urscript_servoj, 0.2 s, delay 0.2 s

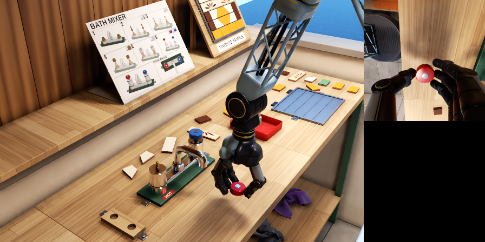R joints 4 26 -2 133 3 20 -8, 528 -48 75, 2 0 -100, 100 -1 2, 42, tips 0 -32 176, 30 28 178, 0 33 179, -30 28 178. Torso joints 573. Camera 111 793 820, 52 -70 -49, -81 -59 -2
servoj([0.0711, 0.4451, -0.0357, 2.3206, 0.0459, 0.3544, -0.1335])
rq_move(185)
set_thumb([0.000, -0.032, 0.176])
set_index([0.030, 0.028, 0.178])
set_middle([0.000, 0.033, 0.179])
set_ring([-0.030, 0.028, 0.178])
set_torso([0.573])

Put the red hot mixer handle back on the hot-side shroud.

servoj([0.0242, 0.3453, -0.0486, 2.2068, 0.0299, 0.5696, -0.0825])
rq_move(210)
set_thumb([0.000, -0.031, 0.176])
set_index([0.030, 0.029, 0.178])
set_middle([0.000, 0.027, 0.178])
